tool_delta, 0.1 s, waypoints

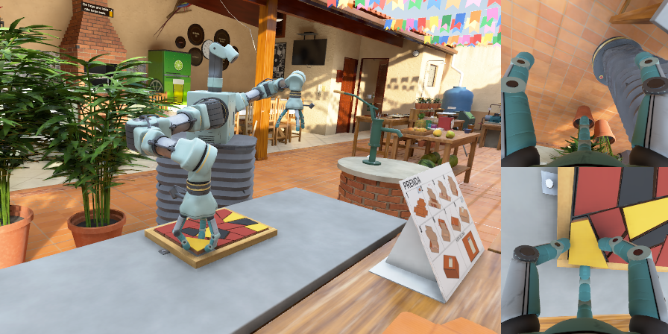R -111 411 844, 1 99 13, 90 -6 42, 45, tips 0 -31 146, 27 15 147, -26 16 146. L 232 201 1817, 0 100 0, 19 0 -98, 142, tips 0 82 147, 71 -41 147, -71 -41 147. Base. Camera 454, 1 23 97, 100 -6 0

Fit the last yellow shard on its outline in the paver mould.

R500500506500499499502t500498500i502501500m498501500 L500499500500500501500 B500500500
